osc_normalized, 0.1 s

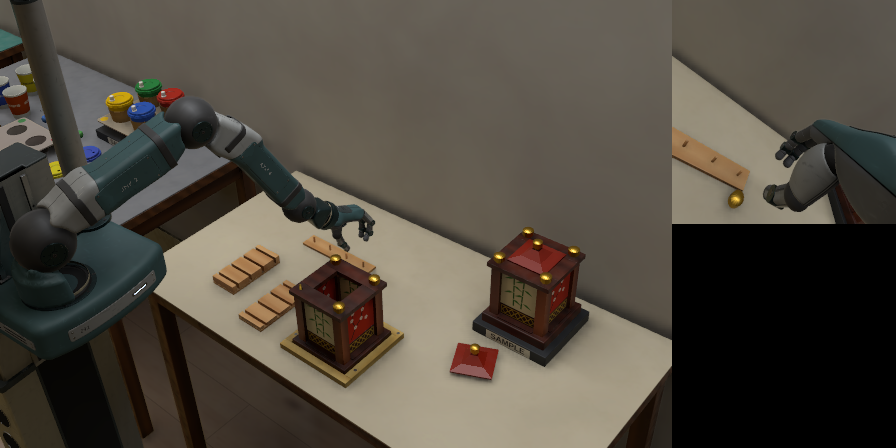R 246 659 127, 5 19 -98, 29 94 19, 36, tips 15 21 124, 24 72 125, 6 73 126. Base. Camera 1258 -616 1361, -52 62 -59, 80 60 -7

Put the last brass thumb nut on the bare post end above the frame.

[-0.003, 0.004, -0.129, 0.004, -0.003, 0.007, 0.23, 0.000, 0.000, 0.000, 0.000, 0.000, 0.000, 0.000, 0.000, 0.000, 0.000, 0.000, 0.000]
